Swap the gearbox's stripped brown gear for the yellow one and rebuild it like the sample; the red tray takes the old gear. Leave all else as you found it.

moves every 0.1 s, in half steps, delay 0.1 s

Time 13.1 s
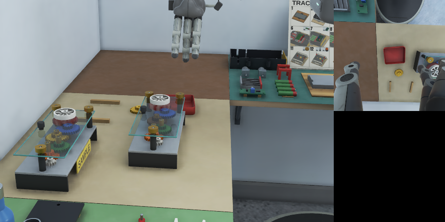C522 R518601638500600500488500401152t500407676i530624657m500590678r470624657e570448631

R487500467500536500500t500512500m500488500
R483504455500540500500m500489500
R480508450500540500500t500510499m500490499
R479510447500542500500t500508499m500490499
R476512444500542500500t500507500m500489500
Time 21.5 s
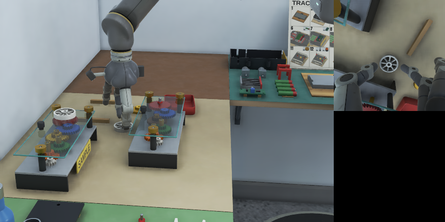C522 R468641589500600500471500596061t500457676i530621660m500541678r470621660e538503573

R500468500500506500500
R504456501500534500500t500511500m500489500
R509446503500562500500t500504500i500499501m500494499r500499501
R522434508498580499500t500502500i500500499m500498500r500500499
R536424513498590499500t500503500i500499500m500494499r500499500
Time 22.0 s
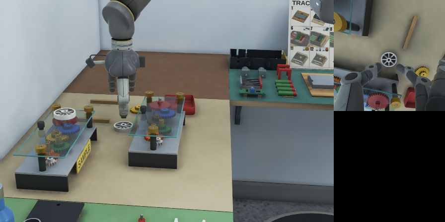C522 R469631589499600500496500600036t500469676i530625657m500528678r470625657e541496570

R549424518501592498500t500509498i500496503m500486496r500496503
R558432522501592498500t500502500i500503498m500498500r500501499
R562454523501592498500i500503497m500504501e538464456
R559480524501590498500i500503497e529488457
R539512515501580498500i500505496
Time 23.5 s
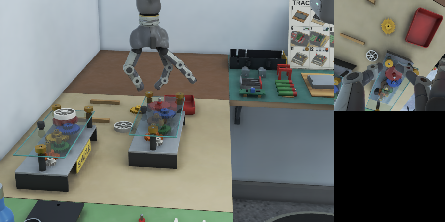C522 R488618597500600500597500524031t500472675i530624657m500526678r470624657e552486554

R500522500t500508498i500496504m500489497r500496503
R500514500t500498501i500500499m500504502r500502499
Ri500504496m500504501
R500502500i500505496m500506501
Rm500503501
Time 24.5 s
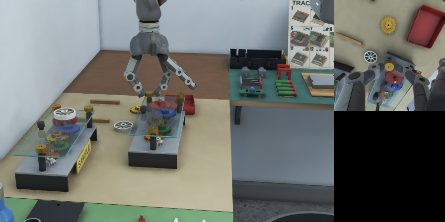C522 R488622596500600500596500526023t500476676i530625656m500522678r470625657e550489554

R501500503500446500500t500503499i500499501m500496499r500499501
R500500500498412499500t500505498i500494505m500492497r500495504
R500498500500392500500t500509497i500493506m500488495r500493506
R500498500500386500500i500493506r500493506
R500498500500386500500t500509497i500492506r500492506
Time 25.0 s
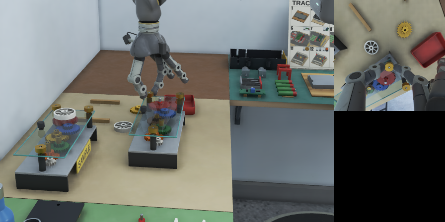C522 R488622597500600500553500585020t500477676i530620661m500520678r470620661e548481565

R500498500500386500500i500492506r500492506
R500498500500386500500i500492506r500492506
R500498500500386500500i500492505m500489496r500492505
R499498502498386499500i500492505r500492505
R499498502498386499500i500492505r500492505
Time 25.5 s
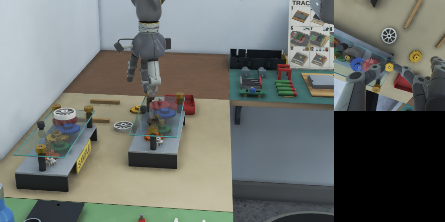C522 R487622596500600500458499591020t500477676i530610668m500521678r470610668e546476576

R500498500500386500500i500492505r500492505
R500498500500386500500
R500498500500386500500
R498498499500386500500e497496542
R498500499500386500500
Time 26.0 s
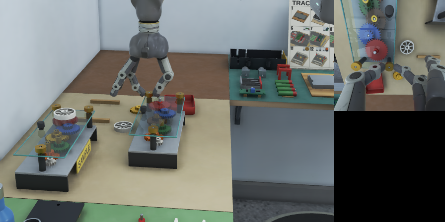C522 R488622596500600500400500502020t500477676i530600675m500521678r470600675e545473591

R500500500500386500500
R500498500500386500500
R500500500500386500500
R500500500500386500500
R500500500500386500500
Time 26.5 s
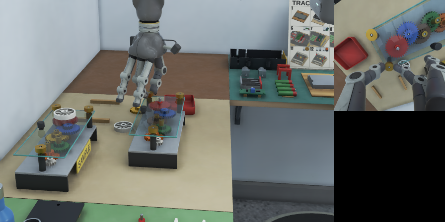C522 R488622596500600500464500407020t500477676i530599675m500520678r470599675e545473606

R500500500500386500500
R501500498500386500500
R500500500500412500500
R500500500500460500500
hold
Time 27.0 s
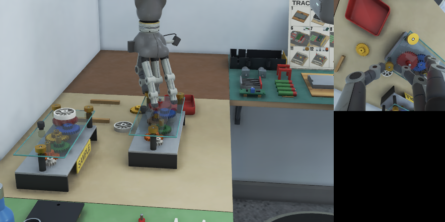C522 R488622596499600500552500414020t500477676i530599675m500521678r470599675e545474615

hold
R501500498501506498500t500506498m500491497
R501500498501518498500t500502499m500497499
R501500498500556500500t500499500m500501500e498494471
R501500498500596500500t500498500m500502500
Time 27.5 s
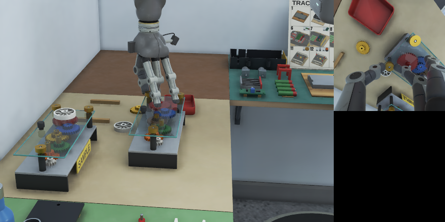C522 R487622596500600500546500411021t500477676i530599675m500522678r470599675e544474613

R503500499500612500500t500497500m500503500
R502500501498614499500
R502500501500612500500m500501500
R502500501500612500500
R501500498500612500500t500499500i500509494r500509494
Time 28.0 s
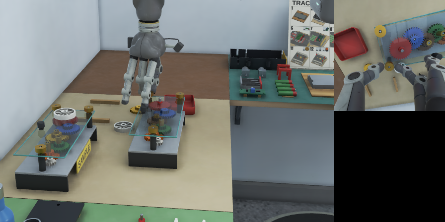C522 R487622597500600500454500411027t500474676i530599675m500524678r470599675e544472604

R499500502500612500500i500514491m500501500r500514491
R499500502500612500500i500515490r500515491e502504449
R502500501498612499500i500515490r500515490
R503500499498612499500i500512491r500511491
R499500502500612500500i500509493r500508493
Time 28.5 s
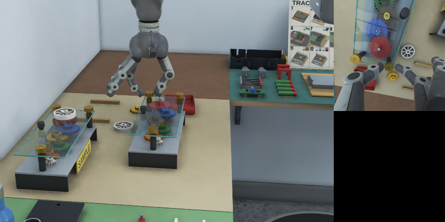C522 R488622596500600500401500510029t500473676i530618663m500525678r470617664e545473588

R500500500500612500500i500504496r500506495
R501500498500612500500i500504496
R502500501501612498500i500503497
R502500501500612500500i500503497
R500500500500610500500e508520443
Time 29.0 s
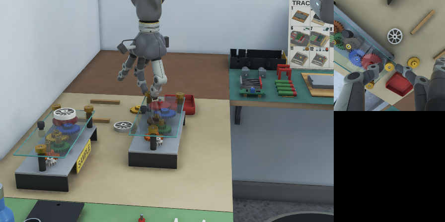C522 R488622597500600500454500589029t500473676i530621660m500525678r470625657e546476577

R500500500500610500500
R500500500500612500500
R502502501500612500500i500503497
R500500500502612501500
R500500500502604501500
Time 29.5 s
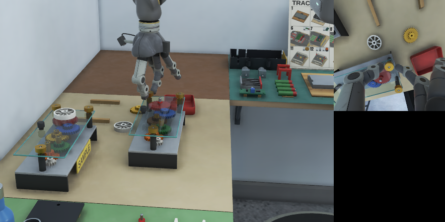C522 R488622597500600499557501582029t500473676i530620661m500525678r470624657e548482563

R500500500500564500500i500503497
hold
Ri500503497
Ri500503497
Rt500504500i500507494m500496500
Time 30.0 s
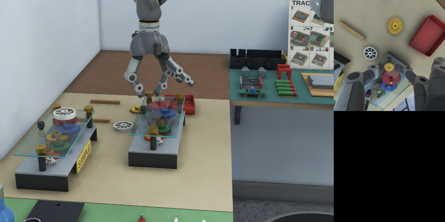C522 R488622597500600500589500545029t500473676i530618663m500525678r470624657e549487557

R500500500500498500500t500505500m500495500
R500500500500494500500t500505500
R500500500500480500500t500501500m500495500
R502500501500462500500t500502499m500497499
R501500503500432500500t500505498i500498501m500493497r500498502
